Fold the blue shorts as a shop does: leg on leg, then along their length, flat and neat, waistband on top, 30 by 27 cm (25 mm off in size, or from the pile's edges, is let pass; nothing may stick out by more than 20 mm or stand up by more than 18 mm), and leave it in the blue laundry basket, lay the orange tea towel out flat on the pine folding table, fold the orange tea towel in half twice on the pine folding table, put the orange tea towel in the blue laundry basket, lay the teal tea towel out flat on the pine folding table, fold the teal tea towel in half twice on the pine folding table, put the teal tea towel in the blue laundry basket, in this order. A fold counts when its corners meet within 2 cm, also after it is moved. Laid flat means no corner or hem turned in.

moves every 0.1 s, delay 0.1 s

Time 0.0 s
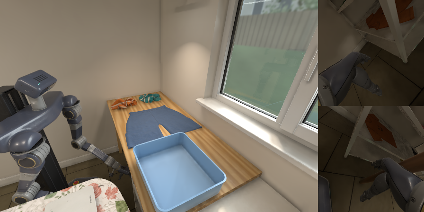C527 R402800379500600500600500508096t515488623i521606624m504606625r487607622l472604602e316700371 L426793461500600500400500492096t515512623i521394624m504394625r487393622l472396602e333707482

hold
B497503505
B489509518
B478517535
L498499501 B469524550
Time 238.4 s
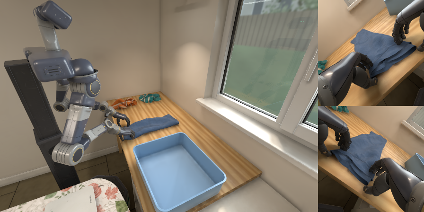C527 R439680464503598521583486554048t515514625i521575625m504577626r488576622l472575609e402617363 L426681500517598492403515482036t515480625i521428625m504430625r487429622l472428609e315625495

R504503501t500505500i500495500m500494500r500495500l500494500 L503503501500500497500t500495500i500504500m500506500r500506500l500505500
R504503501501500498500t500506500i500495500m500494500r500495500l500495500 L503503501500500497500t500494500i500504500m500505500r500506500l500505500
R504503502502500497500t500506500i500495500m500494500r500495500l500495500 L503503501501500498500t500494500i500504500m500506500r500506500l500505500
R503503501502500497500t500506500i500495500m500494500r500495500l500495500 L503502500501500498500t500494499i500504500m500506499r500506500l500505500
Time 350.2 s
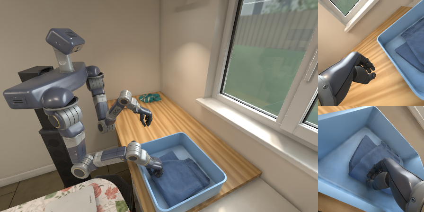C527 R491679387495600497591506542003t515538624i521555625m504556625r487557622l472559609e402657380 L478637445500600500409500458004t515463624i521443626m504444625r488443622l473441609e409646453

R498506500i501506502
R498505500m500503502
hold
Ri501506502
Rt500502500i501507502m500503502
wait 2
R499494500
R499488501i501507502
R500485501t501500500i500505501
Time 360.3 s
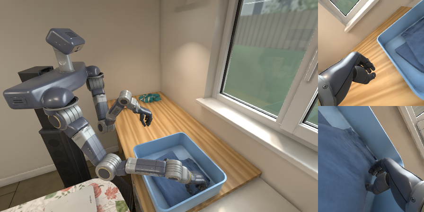C527 R544680364515598488583495555035t513522624i521572625m504572625r487572622l472574609e441641365 L478637445500600500409500458004t515463624i521443626m504444625r488443622l473441609e409646453

R498507500i501500501
hold
Rt503499501r500498500l500498500
Rt502504500i500498499m500499500r500494500l500495500
R497508501t502505500l500495500
Rt502504500l500496500
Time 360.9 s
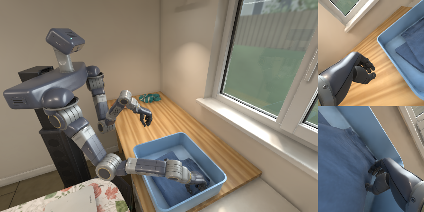C527 R544680364515598488583494555033t513523624i521570625m504571625r487568622l472570609e441641365 L478637445500600500409500458004t515463624i521443626m504444625r488443622l473441609e409646453

Rt502502500
Rt502501500i500500501
Rt502500500
hold
Rr500499500l500499500
R499496500t502500501
R498489500
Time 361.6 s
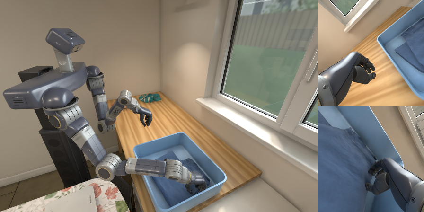C527 R544680364515598488583494555033t513523624i521570625m504570625r487566622l472568609e441641365 L478637445500600500409500458004t515463624i521443626m504444625r488443622l473441609e409646453

R497483500
R495477499501501501500t501501500m500499500r500499500l500499500
R493474498501502502500i500499500
R491475496502502503500t500499500i500501500m500501501r500507500l500507500
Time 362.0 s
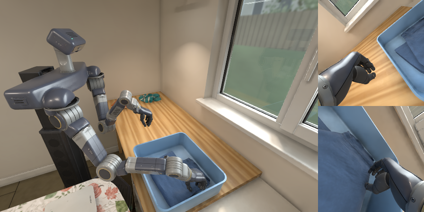C527 R542672363513599489584495554032t515523624i521571626m504570625r488565622l472567609e442640364 L478637445500600500409500458004t515463624i521443626m504444625r488443622l473441609e409646453

R489477493502503504500t500498500
R487478491502503505500m500502500
R486480491502503505500
R485480492502504504500
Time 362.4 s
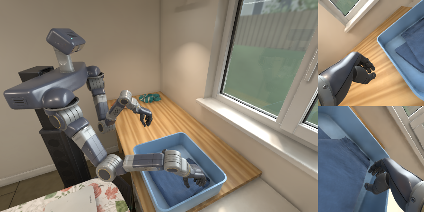C527 R537662360506599491586499551035t515522624i521571626m504572625r487572622l472574609e443638362 L478637445500600500409500458004t515463624i521443626m504444625r488443622l473441609e409646453

R485481492502504504500
R485482491503504505500
R484482491503504505500
R483483491502505504500
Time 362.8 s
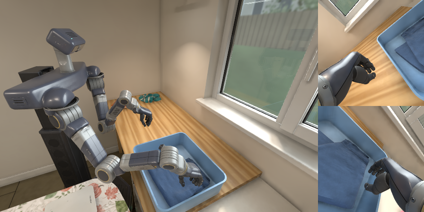C527 R531654356499600495589503545035t515522624i521572626m504572625r487572622l472574609e443637359 L478637445500600500409500458004t515463624i521443626m504444625r488443622l473441609e409646453

R486488493502504503500
R492494497
hold
hold
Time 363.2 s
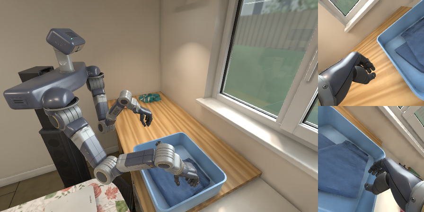C527 R526650354496600498591505541035t515522624i521572626m504572625r487572622l472574609e443637358 L478637445500600500409500458004t515463624i521443626m504444625r488443622l473441609e409646453

hold
R497487505t500493500i500508500m500507500r500508500l501507500 L498498506t500509500i500492499m500491500r500492499l500493500
R495474509 L497497511t500517501i500483500m500482501r500487500l500485500e498500498
R493470513m500506500l500506500 L497497515t500522501i500479500m500479501r500482500l500481500e495499495
